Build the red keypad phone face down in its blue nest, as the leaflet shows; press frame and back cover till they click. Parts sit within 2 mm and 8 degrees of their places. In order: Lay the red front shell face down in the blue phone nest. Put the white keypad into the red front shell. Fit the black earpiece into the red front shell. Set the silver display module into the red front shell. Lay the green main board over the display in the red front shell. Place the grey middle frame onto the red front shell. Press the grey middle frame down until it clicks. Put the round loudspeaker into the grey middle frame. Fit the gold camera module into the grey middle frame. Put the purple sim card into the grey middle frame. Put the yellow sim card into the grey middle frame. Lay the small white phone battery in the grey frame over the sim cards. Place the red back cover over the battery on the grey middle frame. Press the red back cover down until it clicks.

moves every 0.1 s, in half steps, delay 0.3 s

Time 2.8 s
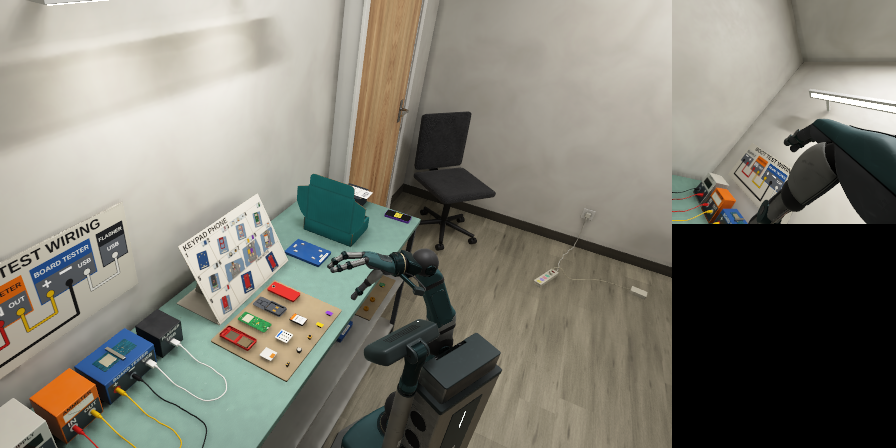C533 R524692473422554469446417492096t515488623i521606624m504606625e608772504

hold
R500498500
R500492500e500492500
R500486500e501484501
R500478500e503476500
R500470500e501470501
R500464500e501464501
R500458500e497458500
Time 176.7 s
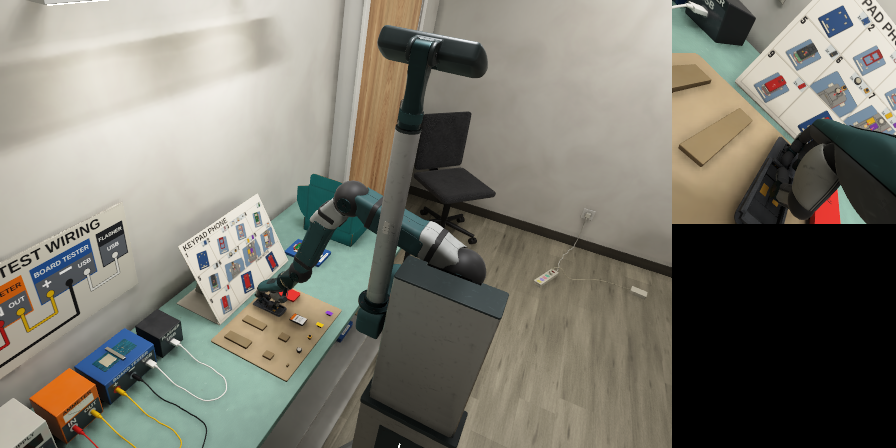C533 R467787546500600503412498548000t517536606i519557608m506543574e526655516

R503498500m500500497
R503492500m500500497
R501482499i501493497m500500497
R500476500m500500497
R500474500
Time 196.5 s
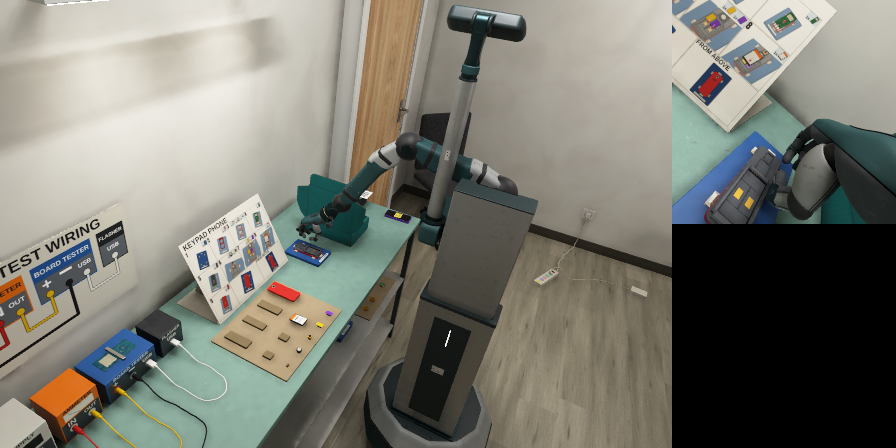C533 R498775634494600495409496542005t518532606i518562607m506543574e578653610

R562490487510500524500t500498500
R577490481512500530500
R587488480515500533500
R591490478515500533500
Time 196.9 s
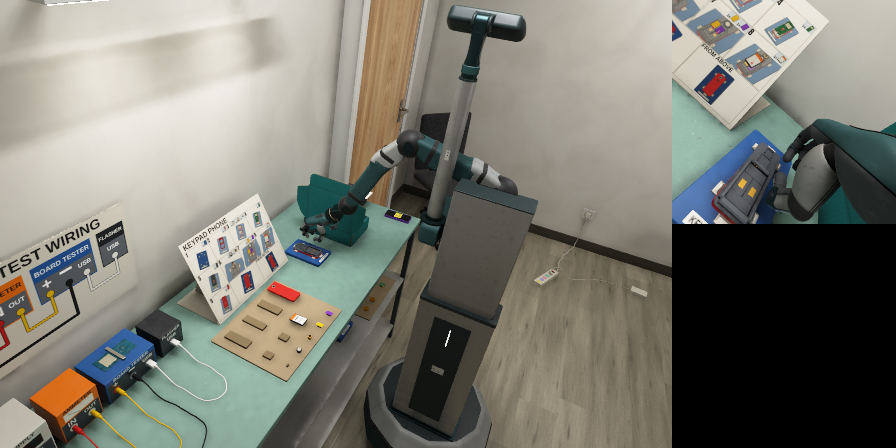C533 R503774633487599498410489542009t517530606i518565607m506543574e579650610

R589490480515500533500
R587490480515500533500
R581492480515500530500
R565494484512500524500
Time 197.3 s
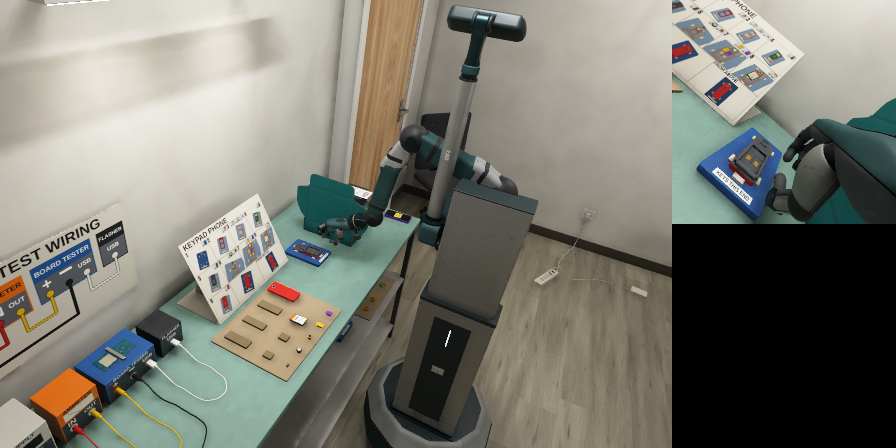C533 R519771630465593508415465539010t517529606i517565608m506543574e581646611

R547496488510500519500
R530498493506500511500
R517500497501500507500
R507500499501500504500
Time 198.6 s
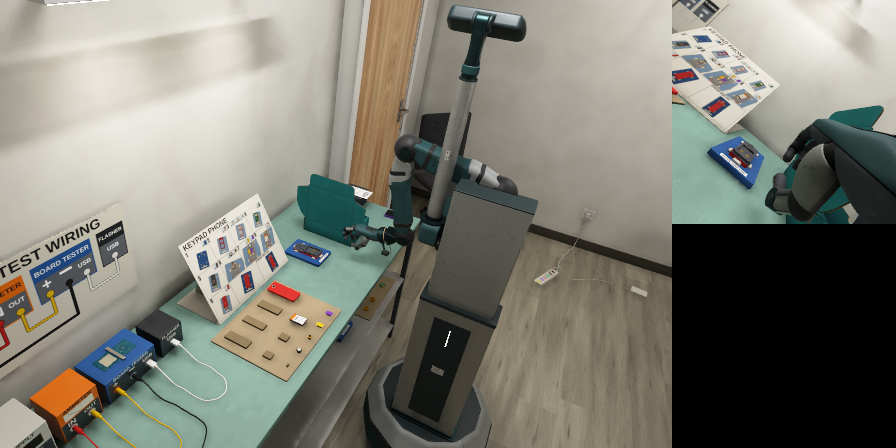C533 R538768624442579519428439534010t517529606i517565608m506543574e578656613

B441500501
B436500502
B433500502
B434500501
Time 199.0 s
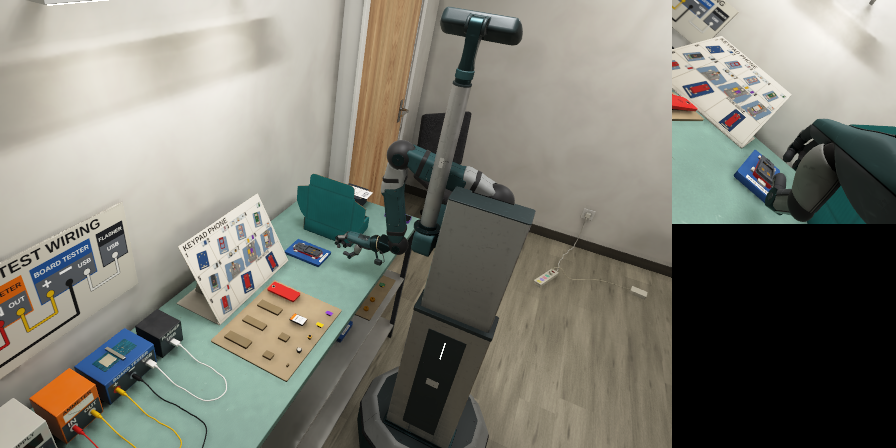C533 R529768607442579519428439534010t517529606i517565608m506543574e570656598

B437500501
B443500501
B451500501
B461500501
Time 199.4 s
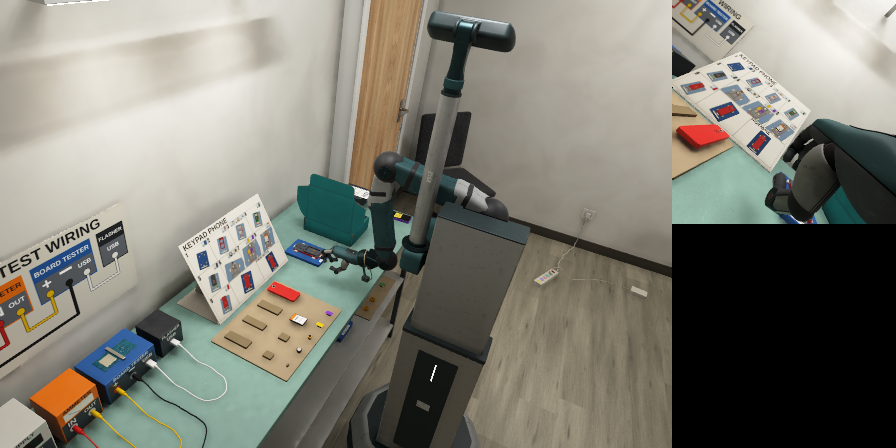C533 R516768582442579519428439533010t517529606i517565608m506543574e558656574

B472500501
B485500501
B496500504
B501500514
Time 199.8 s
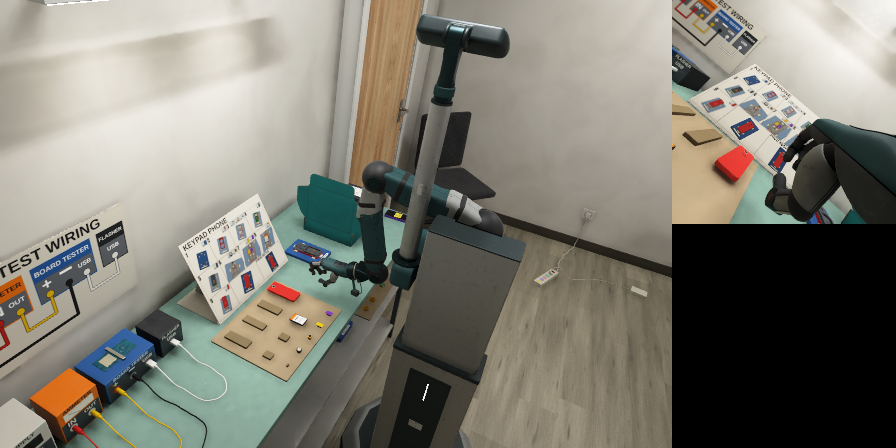C533 R507768565442579519428439533010t517529606i517565608m506543574e548656555

B501500528
R499500496 B500500543
B500500555
B500500565
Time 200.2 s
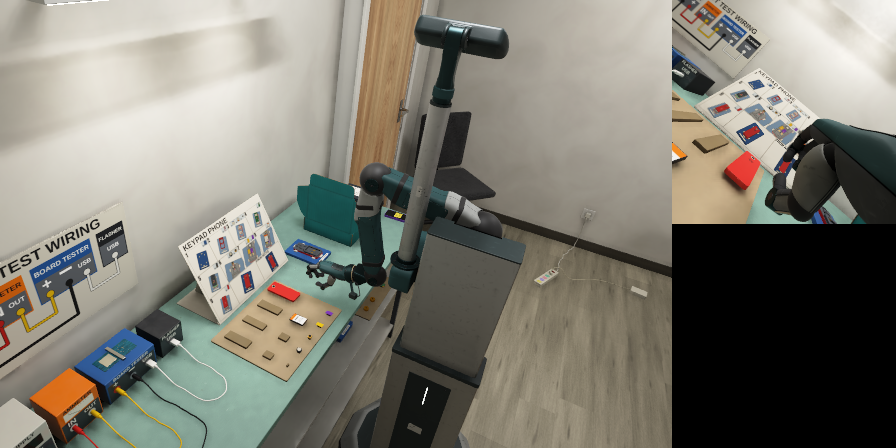C533 R505768561441579517427439531010t517529606i517565608m506543574e545656551

R500500500 B500500571
B500500576
R500500497 B500500578
B500500576
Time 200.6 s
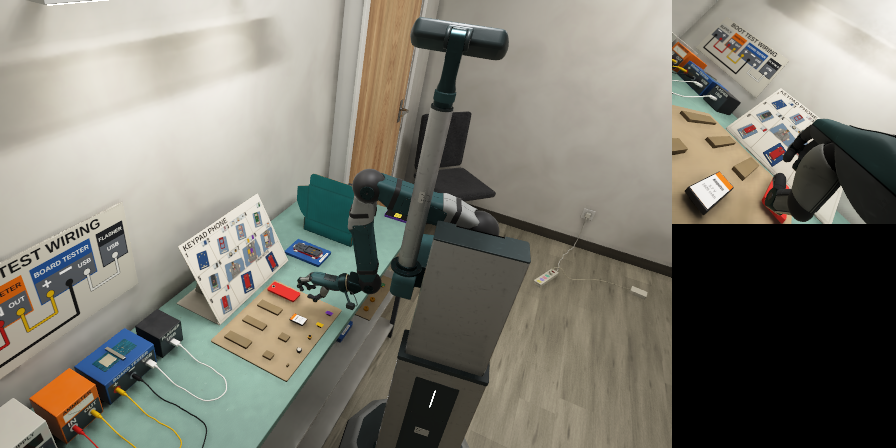C533 R497768541439579507423439519010t517529606i517565608m506543574e540656540

B500500570
B500500562
B500500552
B500500540
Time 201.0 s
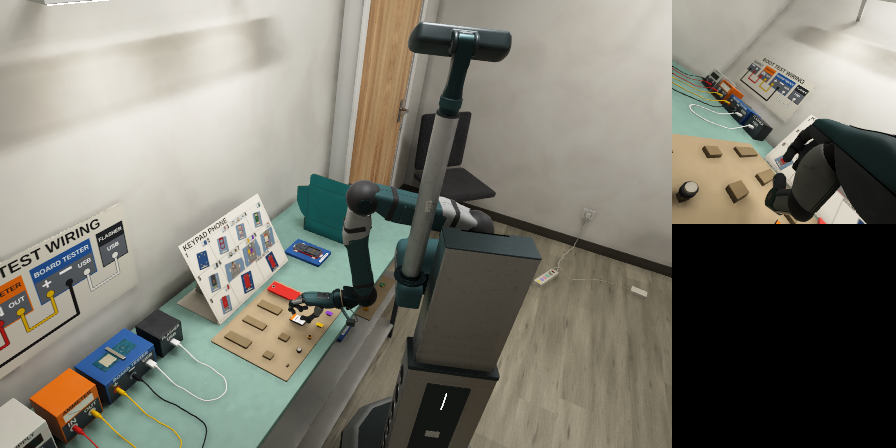C533 R493768513439579494421439501010t517529606i517565608m506543574e535657522

B500500526
R500500503 B500500512
hold
hold
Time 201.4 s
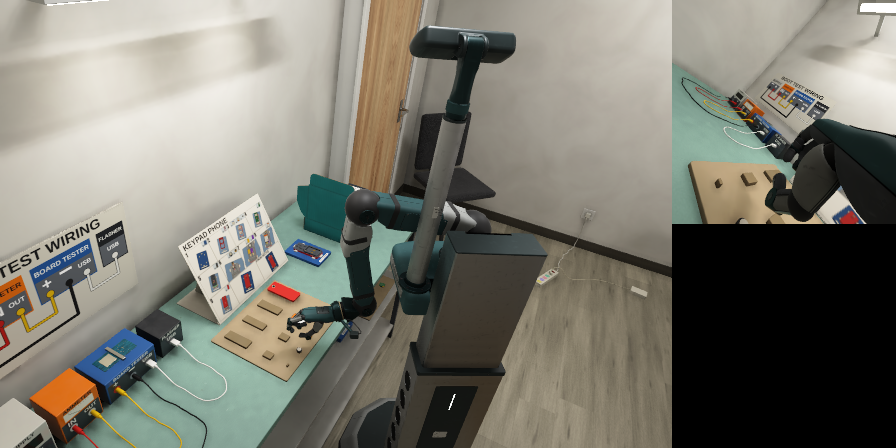C533 R494768496441579485421439490010t517529606i517565608m506543574e534657509

hold
hold
R501500501501500496500
R501502501503500489500
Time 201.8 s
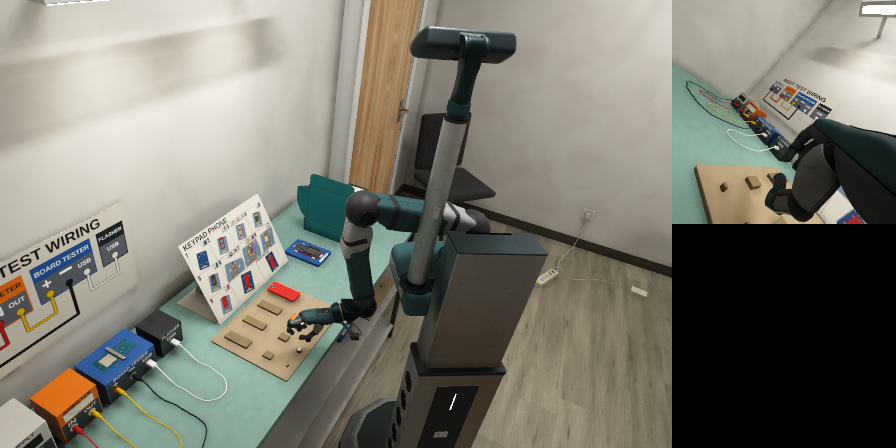C533 R494768495441579485421439489010t517529606i517565608m506543574e534657507

R501502504504500482500
R501504504507500476500
R503504506509500469500
R503504506510500465500
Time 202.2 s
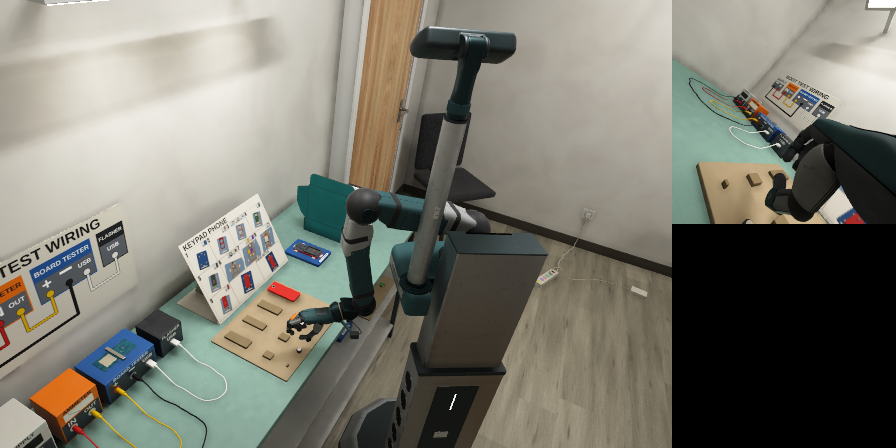C533 R494769495445582486418444488010t517529606i517565608m506543574e534655507

R503504506510500465500
R503506506510498465500
R501506507509498463500
R501506507509500463500
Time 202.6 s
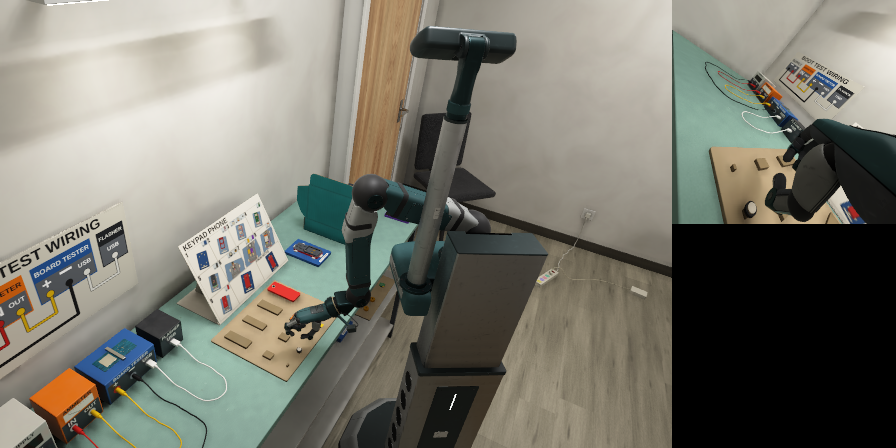C533 R495770497465593491408464485010t517529606i517565608m506543574e537645509

R501510507509498466500
R501518504507498473500
R503526503504500482500
R501530501501500493500
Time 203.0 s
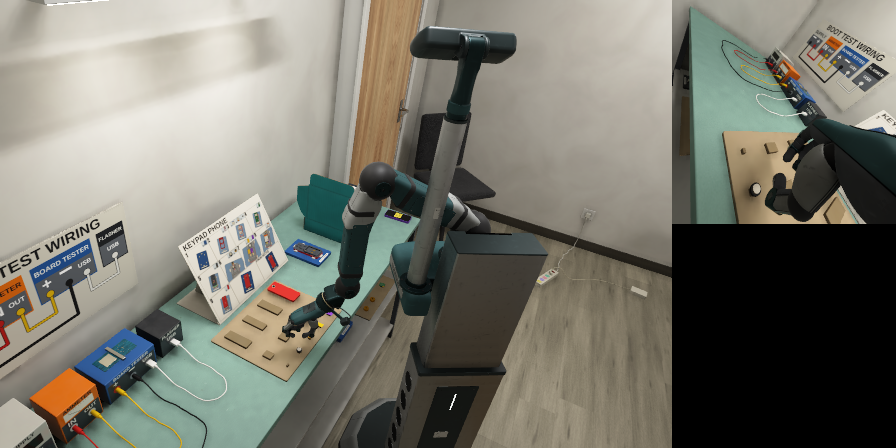C533 R497772498489599498402489483010t517529606i517565608m506543574e541637510

R499524501
R500514500
hold
hold
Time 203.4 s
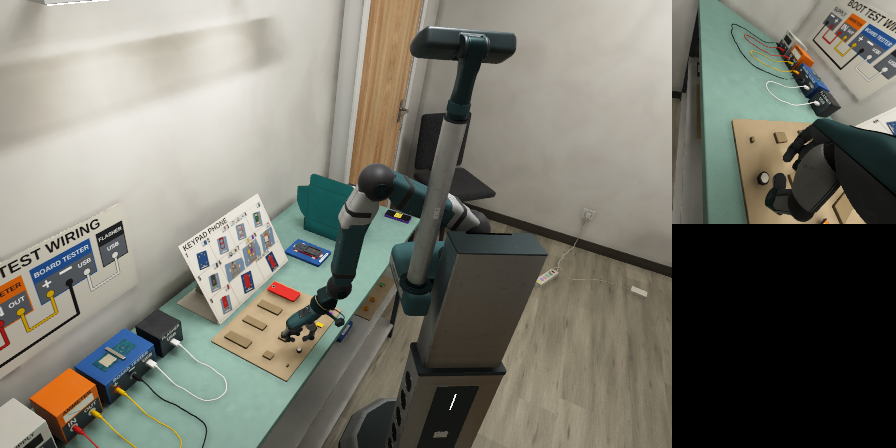C533 R497778499500600500402500482010t517529606i517565608m506543574e540638510

hold
R503512500
R504522499
R506528497
R506528497
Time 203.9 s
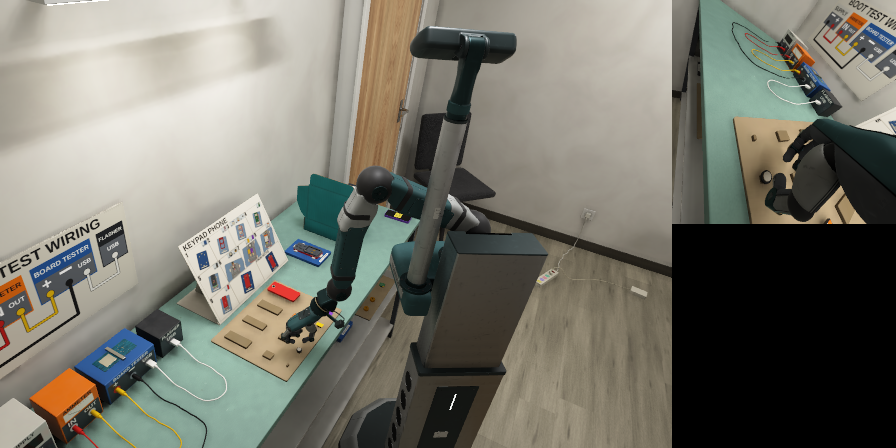C533 R497779499500600500402500482010t517529606i517565608m506543574e539640510

R504526499
R500520500500500500500
R500514500
R500508500
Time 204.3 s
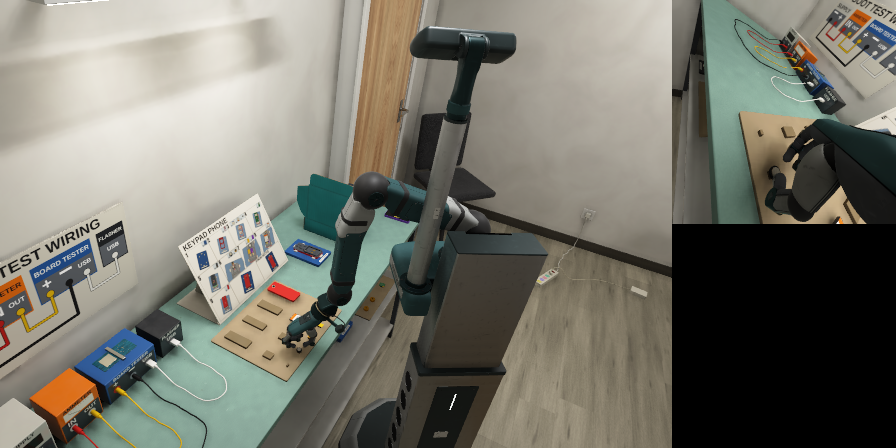C533 R498784498500600500402500482010t517529606i517565608m506543574e537644509

hold
hold
Rt500505500i500495500
hold
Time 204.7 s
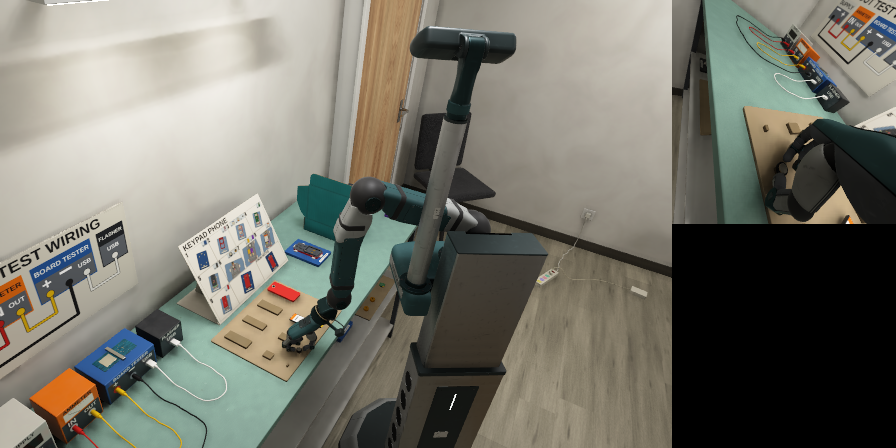C533 R498788498500600500402500482010t517529606i517565608m506543574e536647509

hold
Ri500495500
Rt500499499i500498499
Rt501501498i501497498m500500497
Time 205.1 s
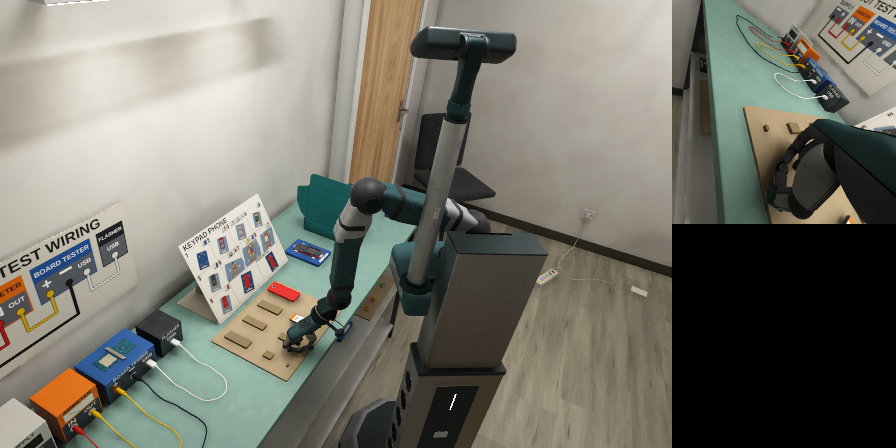C533 R498788498500600500402500482005t517532606i518561608m506543574e536647509

hold
R501496501t501504499i501497499m500500497
R501488501m500500497
R500480500i500496499m500500497
R500474500m500500497
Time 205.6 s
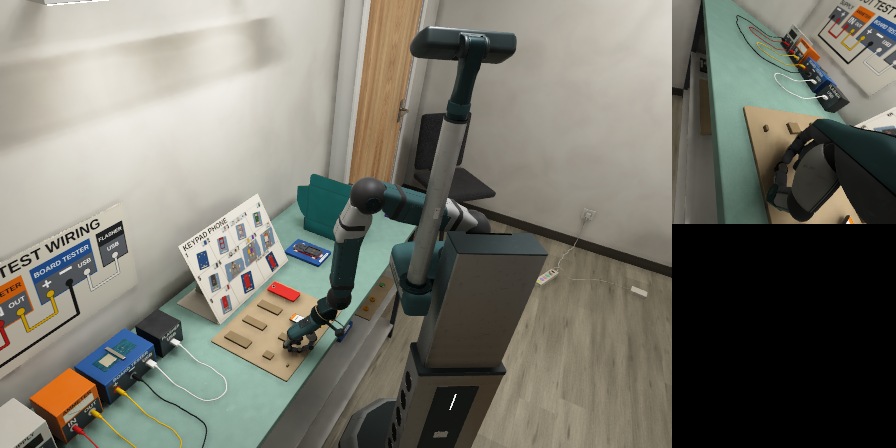C533 R498788498500600500402500482005t518532606i518560607m507543571e536647509

R500476500m500500497
R500480500
R501486499t500503498i501496498m500501497
R500490500
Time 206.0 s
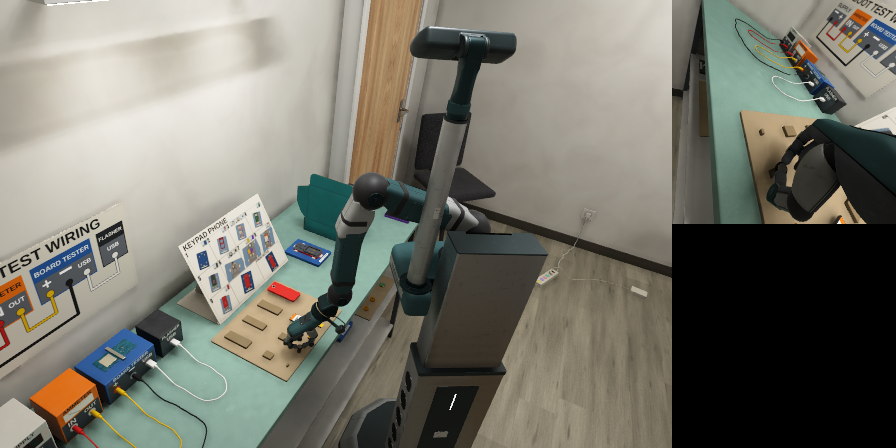C533 R498783498500600500402500482005t518532607i518560608m507543568e537644509

hold
hold
hold
R489496506500502500500
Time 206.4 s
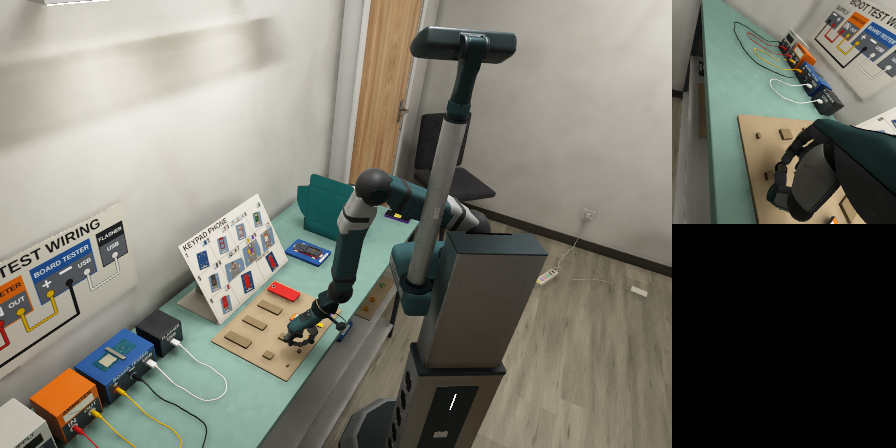C533 R498781498500600500402500482005t518532606i518560608m507544565e539641509

R474490514500504500500
R454482528500508500500
R437476539500512500500
R422470549500512500500
R415468553500512500500
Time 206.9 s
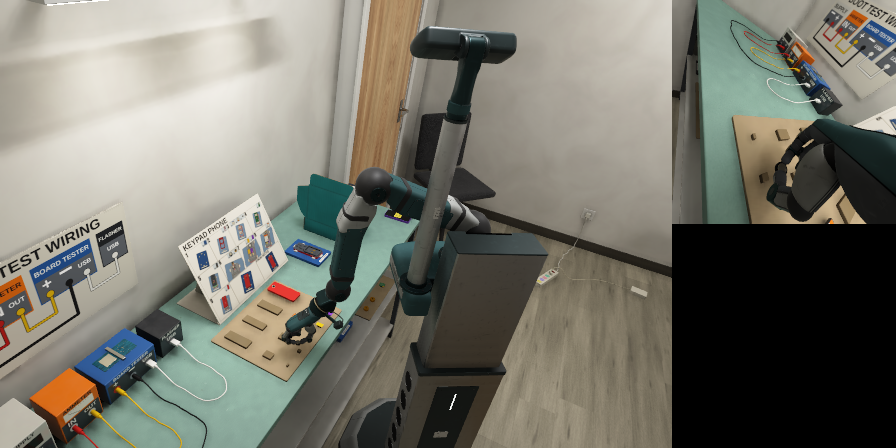C533 R495780500500600500401500483005t518532606i518560608m507544565e539640511

R415468553500512500500
R420470550500512500500
R437476542500508500500
R454482531501506501500
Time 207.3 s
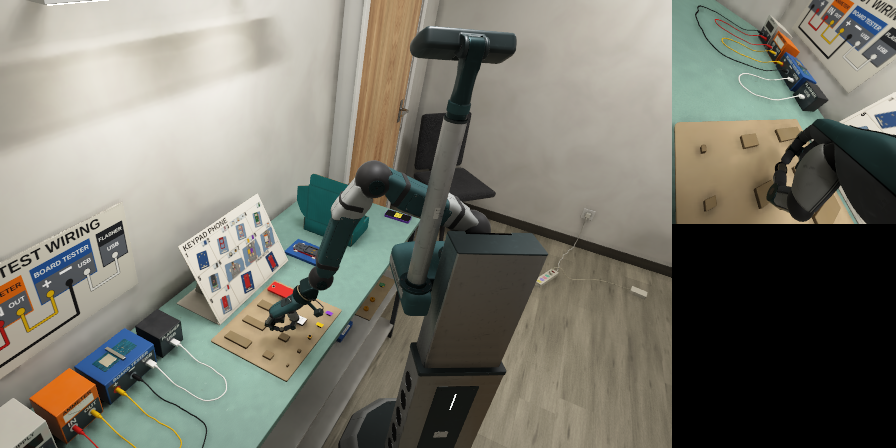C533 R480774509500600500400500492005t518532606i518560608m507544565e539639517

R473488518
R484492510
hold
hold
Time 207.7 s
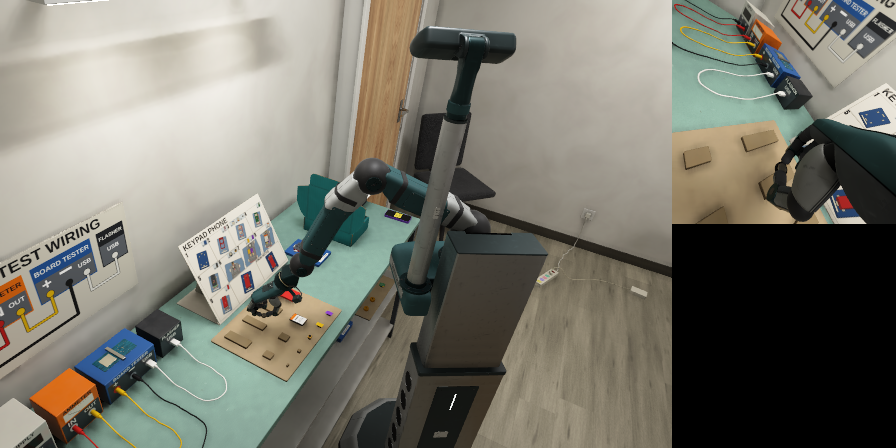C533 R467769517501600500400501498005t518532606i518560608m507544565e538640522

R501500501
hold
R500500503
B500500494
B500500481
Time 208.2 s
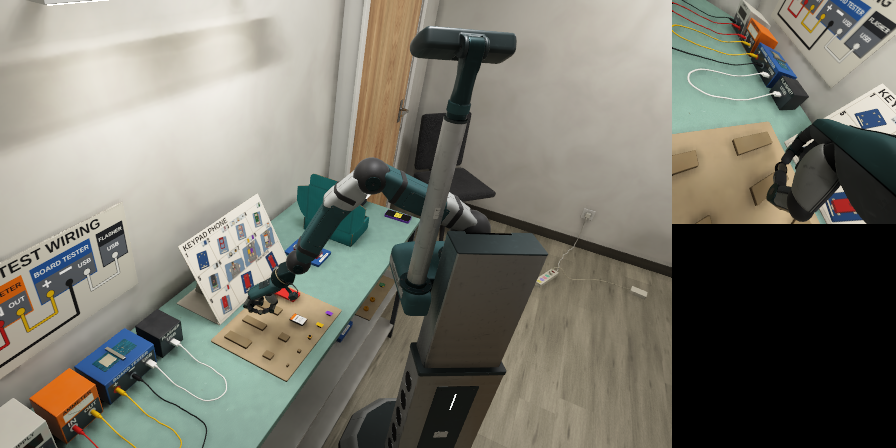C533 R465768518500600500400500499005t518532606i518560608m507544565e538640522

R501500501 B500500466
B500500452
R501500501499502501500 B500500441
R501500501 B500500433
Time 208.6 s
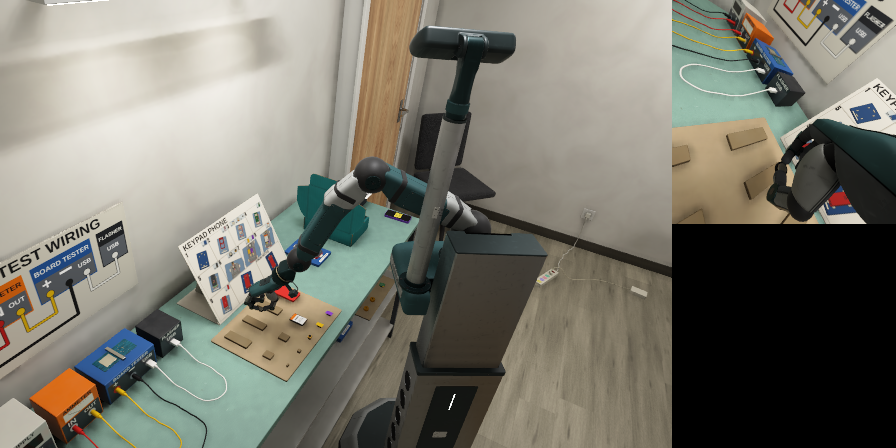C533 R465768523500600501400500502005t518532606i518560608m507544565e538640524

B500500427
R501498501 B500500423
B500500422
B500500425
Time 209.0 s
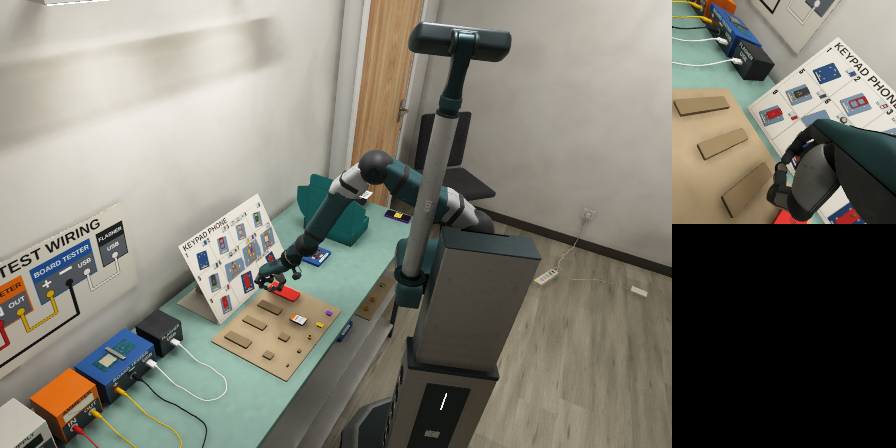C533 R470768550500600500402500520005t518532606i518560608m507544565e542640537

R500500500 B500500431
B500500438
B500500448
B500500460
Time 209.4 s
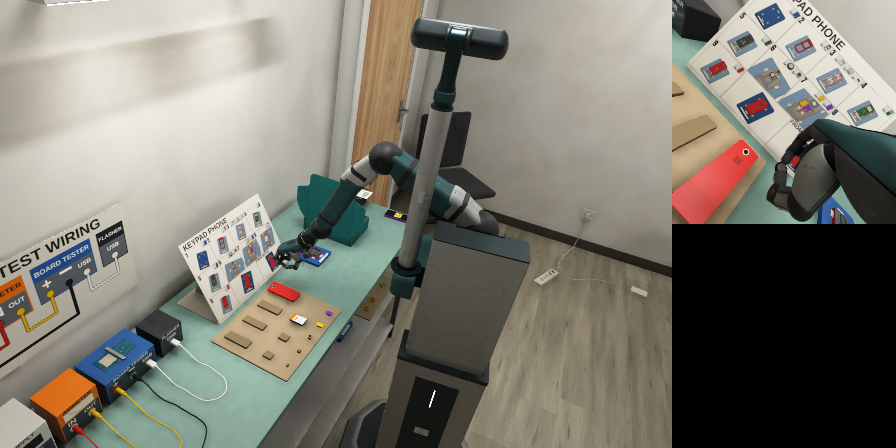C533 R483768581500600500409500541005t518532606i518560608m507544565e550640553

R500500497 B500500474
hold
R499500499
hold
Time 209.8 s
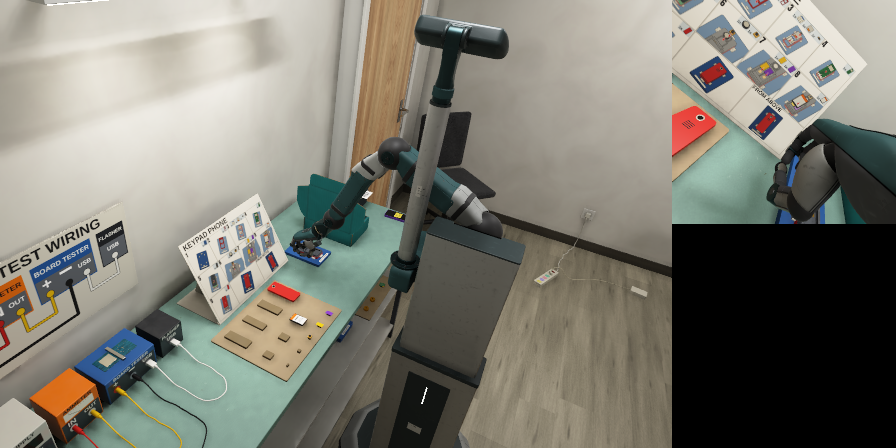C533 R494768599500600500416499554005t518532606i518560608m507544565e558640562

hold
hold
R501502516500502500500
R501504533500506500500
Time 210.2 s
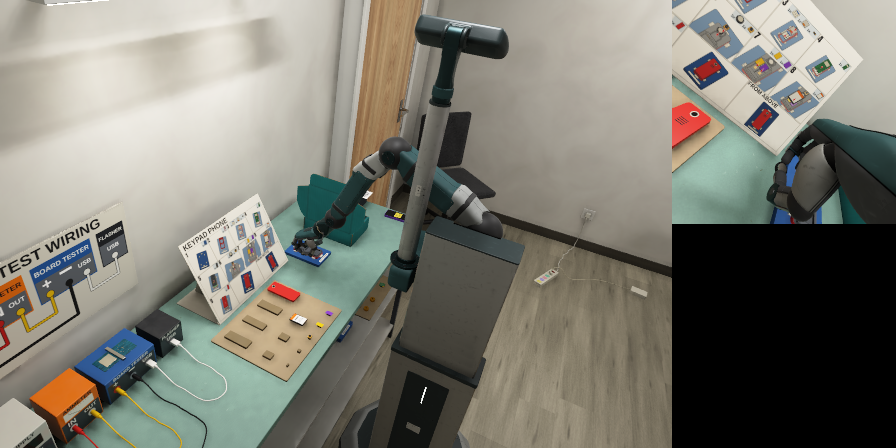C533 R495768600499600500416500554005t518532606i518560608m507544565e559640563

R501508561500510500500
R500512583500512500500
R503514600501514499500
R503516606501514499500
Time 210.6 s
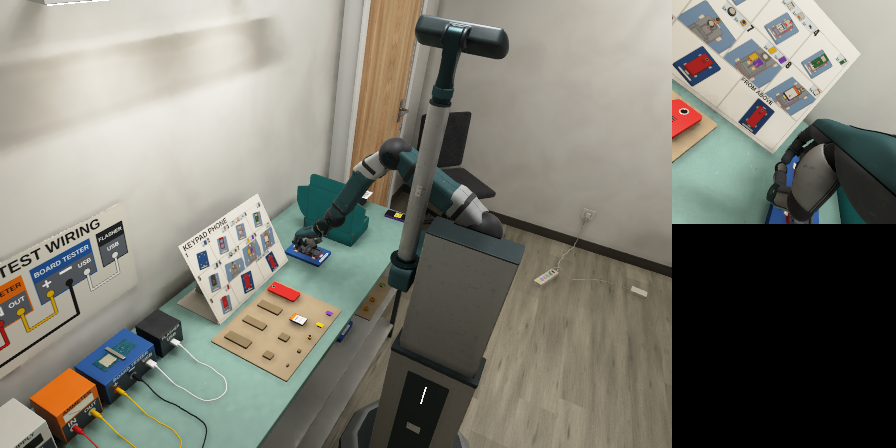C533 R495769605500600500418500557005t518532606i518560608m507544565e559641565

R503518606501514499500
R503522592501512501500
R504530558
R504534527
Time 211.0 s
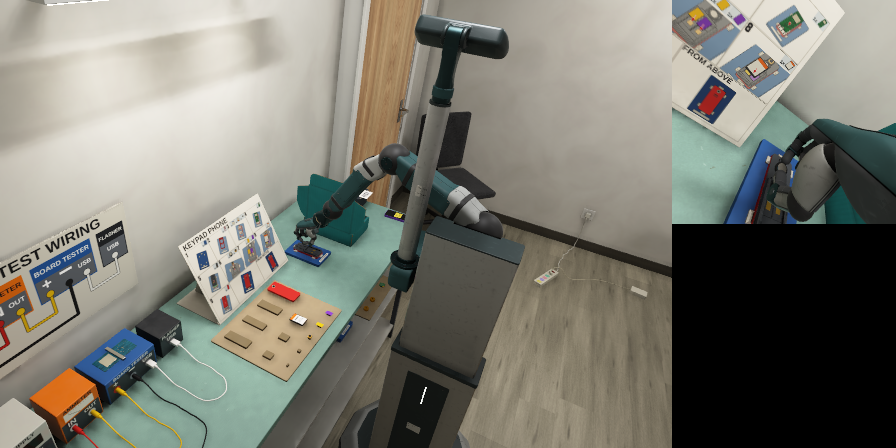C533 R495772625501600500423501564005t518532606i518560608m507544565e561649573

R503526509
R501514501500500500500
R500506500
hold
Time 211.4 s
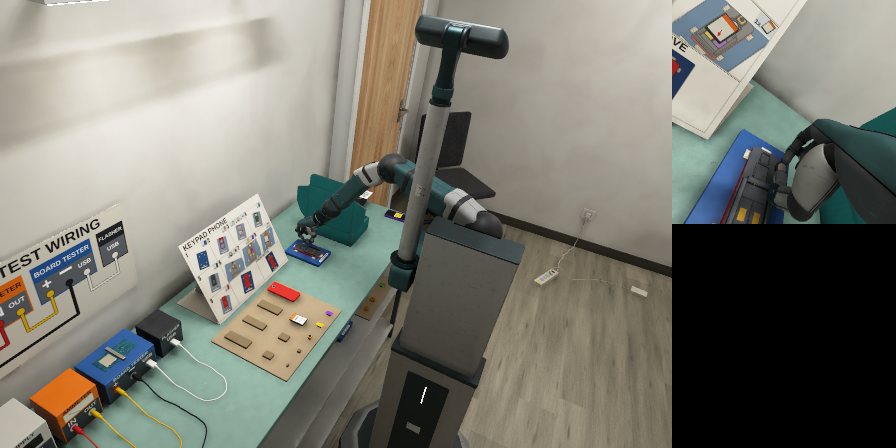C533 R495779636500600500426500568005t518532606i518560608m507544565e562660578

hold
hold
R499504490t499503499
R496508482
R495512483500498503500
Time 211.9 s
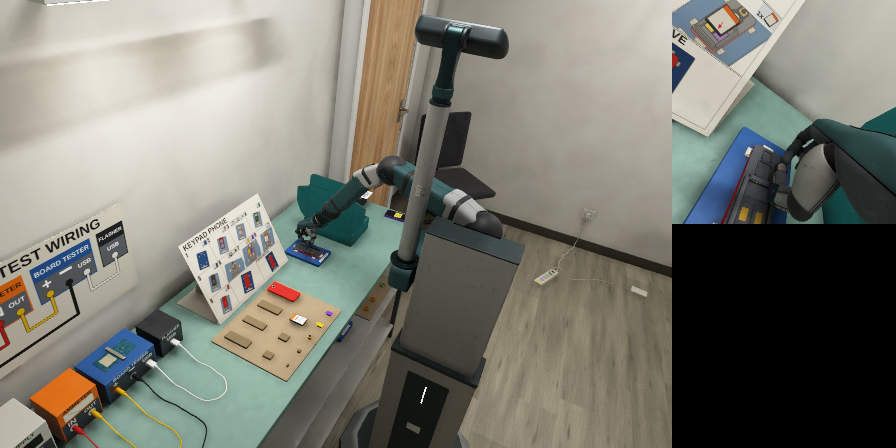C533 R495780636501600500426500568005t518532606i518560608m507544565e562662579

R494512489
R499510493
R500506497
R500504500
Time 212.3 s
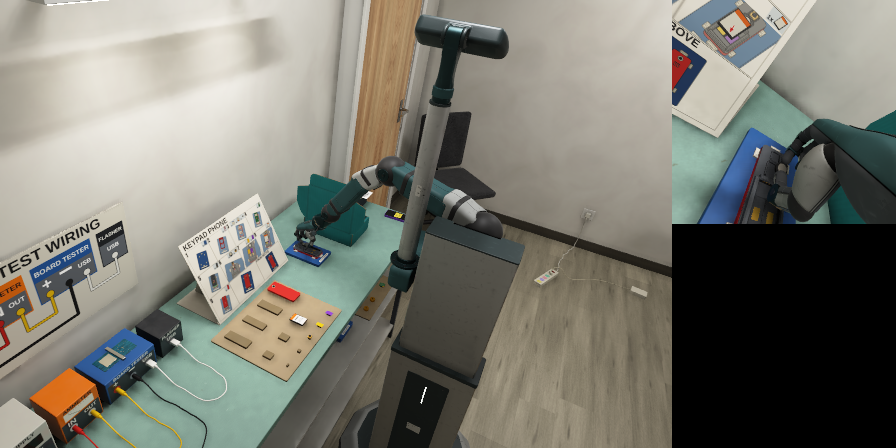C533 R494782633500600500426500567005t517532607i518560608m507544565e561662578

R500502500
hold
hold
hold
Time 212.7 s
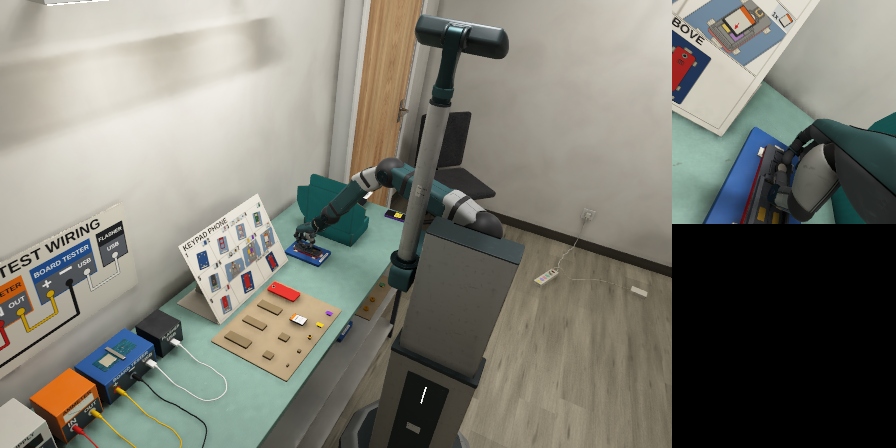C533 R494783633499600500426499567005t517532607i518560608m507544565e561663578

hold
R499500499
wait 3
Rt500501499i500498499
Rt501500500i500499500
Rt500498500i500502500
Rt500496501i500504500
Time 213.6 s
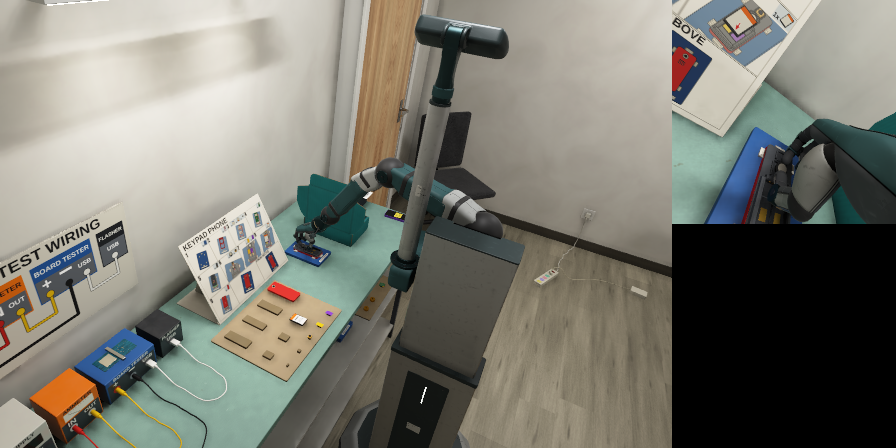C533 R494783632499600500426499567005t517532607i518560608m507544565e560663578

Rt500497500m500500501
Rt500499500m500499505
R501496499
R500488500m500500505
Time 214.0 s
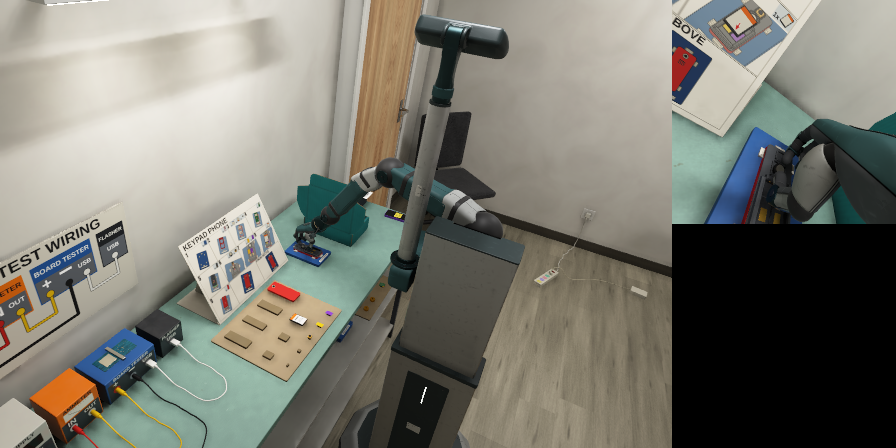C533 R494783632499600500426499567007t518531607i518561608m507544565e560663578

R503480503m500500504
R506474506500502500500m500500504
R508472509
R510474510500502500500m500500502
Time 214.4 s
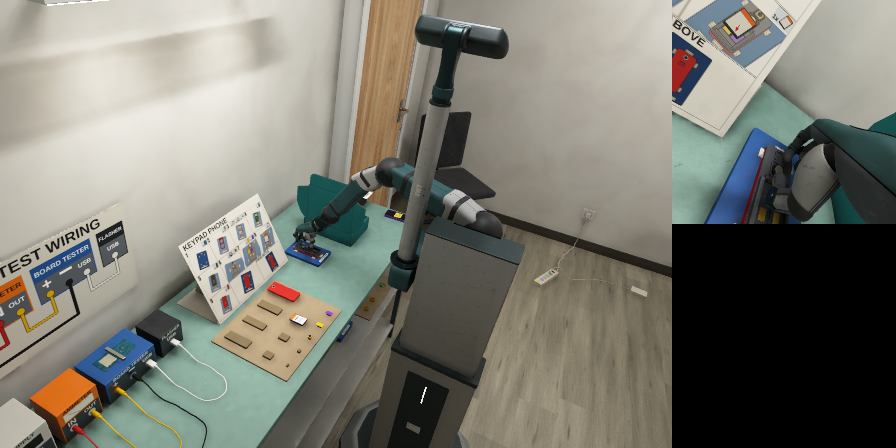C533 R494782632499600500426499567009t518529607i518564608m507543570e561663578

R508480509
R506488506
R503492503
hold
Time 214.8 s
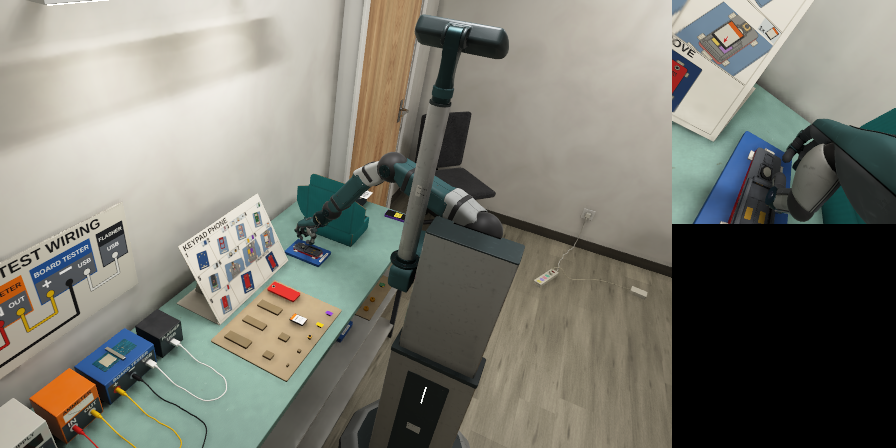C533 R495777634499600500427499568009t518529607i518564608m507543573e562658578

hold
hold
R504498490503500503500t500502499i500498499
R509496477507500507500t500504498i500496498m500500497
